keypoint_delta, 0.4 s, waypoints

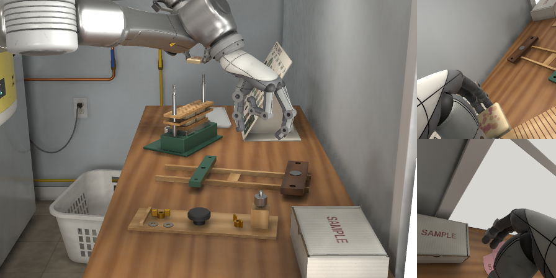R 98 337 1121, 0 100 0, 86 0 -51, 66, tips 12 10 134, 26 92 136, 7 92 135, -11 44 71. L -38 362 1975, 0 100 1, -91 0 42, 46, tips 14 -20 134, 26 -82 135, 7 -82 135, -11 -46 60. Base. Camera 639, 0 31 95, 100 0 0

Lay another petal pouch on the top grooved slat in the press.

R500500500496500502504500498t500499500m500500500r500500500 L494596479515500495485499500t501489499i499505500m500506499r500501501 B500499500
